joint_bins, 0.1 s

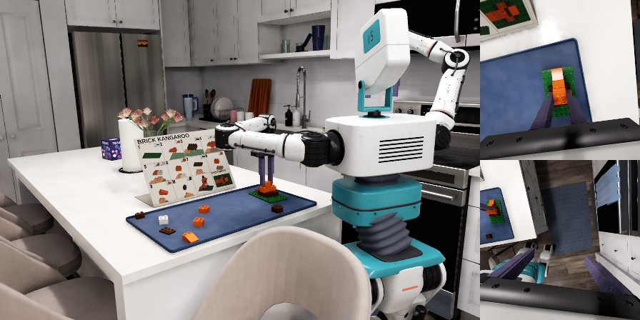R joints -14 147 50 78 144 -115 34, 355 -261 422, 0 0 -100, 0 -100 0, 128. L joints 96 46 -90 100 -85 93 67, 468 221 68, 0 0 -100, 23 -97 0, 30. Torso joints 370. Base. Camera -1009 858 527, 92 -32 -22, -34 -94 -2

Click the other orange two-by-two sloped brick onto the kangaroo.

128 128 128 128 128 128 128 255 128 128 128 128 128 128 128 86 128 128 128 128
